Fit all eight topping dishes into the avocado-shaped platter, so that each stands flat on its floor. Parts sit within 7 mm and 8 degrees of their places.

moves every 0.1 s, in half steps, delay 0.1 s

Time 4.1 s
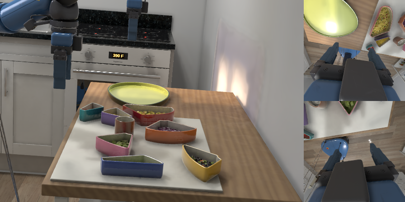C515 R445578565500600500503500400094e383544608 L485562677500600500503500400094e414521708

hold
B502497505
B507489517
B514479533
R505504496 B521470547
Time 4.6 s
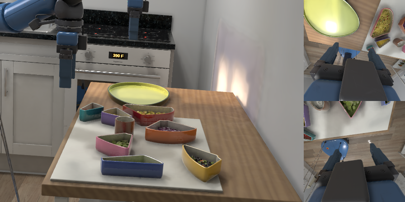C515 R448577566500600500505500400094e385544607 L486561679500600500505500400094e414521708

B526463558
L509504494 B530458564
B531457567
B529460565
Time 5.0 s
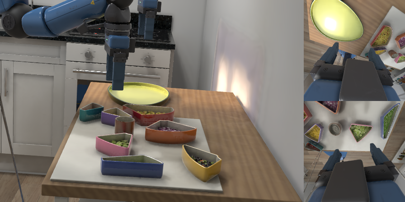C515 R483578572500600500525500403094e409544602 L498562690500600500524500403094e420521706

B526465558
B521471548
B514480534
B507490519
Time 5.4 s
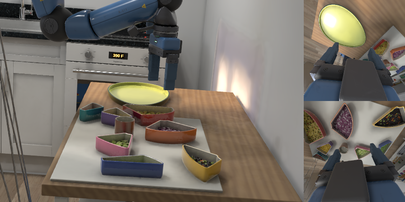C515 R511578584500600500540500409094e434544601 L506562703500600500540500408094e427521705

hold
hold
hold
hold
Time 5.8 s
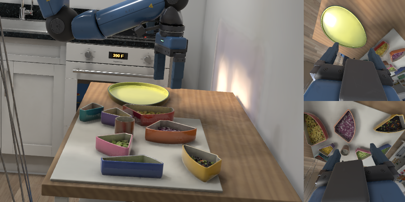C515 R513578587500600500542500409094e439544602 L505562706500600500542500409094e428521706

hold
hold
hold
hold
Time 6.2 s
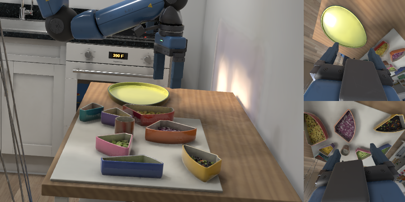C515 R513578587500600500542500409094e438544602 L506562706500600500542500409094e428522706

hold
hold
R484508485500486500460 L497542501
R470520469500468500460 L497590501
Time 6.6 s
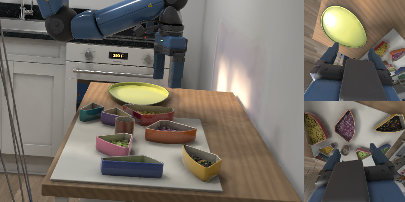C515 R512578586500600500544500410094e439544602 L506563706500600500542500409094e428521706

R462540459500454500460 L482618505
R457558456500444500500 L462618511
R450570452500438500460 L436576518
R447570449500436500460 L418524524
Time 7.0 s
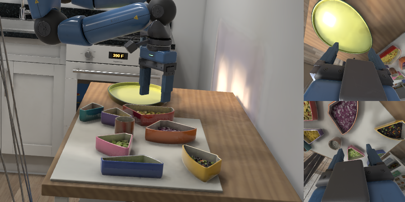C515 R504588577500600500573500432064e431547601 L500587707499600500542500409094e422527706

R449566453498436499465 L410500526
R456560458498440499500 L410498526
R466548464498446499500 L413500525
R476536475500454500500 L414500526
